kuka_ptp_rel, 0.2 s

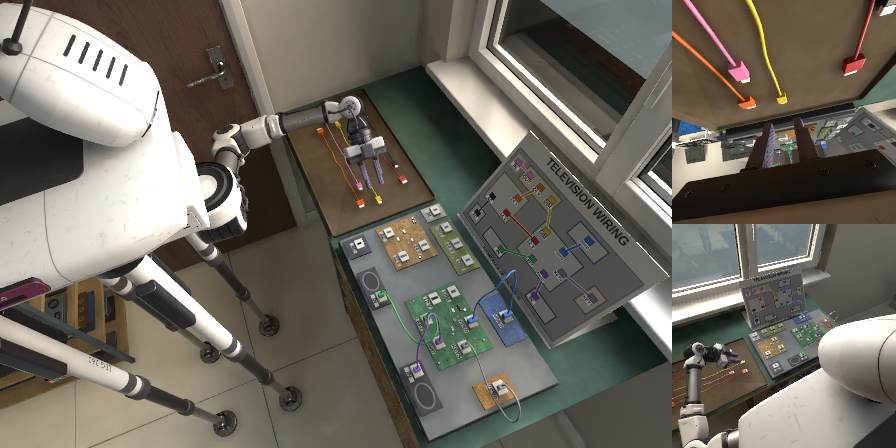R joints -85 71 85 105 -115 -85 71, 654 103 70, -1 -70 -71, 100 -2 0, 27. Torso joints 595. Base. Camera 377 -591 1006, 11 54 -83, 93 -36 -11

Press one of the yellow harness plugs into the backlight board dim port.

PTP_REL {A1 0.25, A2 -1.73, A3 1.52, A4 -0.29, A5 1.96, A6 0.79, A7 0.80}
